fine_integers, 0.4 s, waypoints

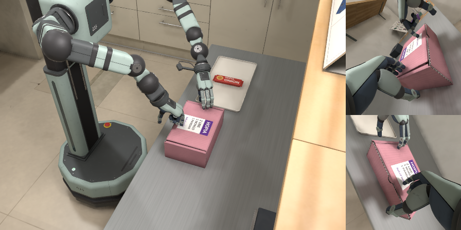R 552 -266 921, -14 -4 -99, 93 35 -14, 45, tips 13 0 105, 12 78 105, 5 36 62, -9 34 55. L 618 -104 901, 17 -28 -95, -49 81 -33, 62, tips 13 -2 105, 18 -77 105, 3 -77 105, -11 -77 102. Base. Camera 893 -1061 1779, -28 67 -69, 93 38 -1
55236,-26595,92106,-17313,-25077,1741,4452,1315,-14,10458,1199,7776,10522,525,3621,6235,-865,3358,5539,61794,-10407,90122,-8089,29053,-4892,6229,1300,-203,10458,1771,-7663,10520,331,-7721,10515,-1064,-7669,10205,0,0,0

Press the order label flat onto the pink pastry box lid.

55312,-26781,91706,-17045,-25155,1846,4501,1310,-1,10460,1342,7986,10522,526,3622,6246,-867,3357,5549,61794,-10407,89522,-8148,29059,-4772,6232,1257,-165,10433,1768,-7654,10522,440,-7619,10600,-1062,-7685,10204,-4,10,0
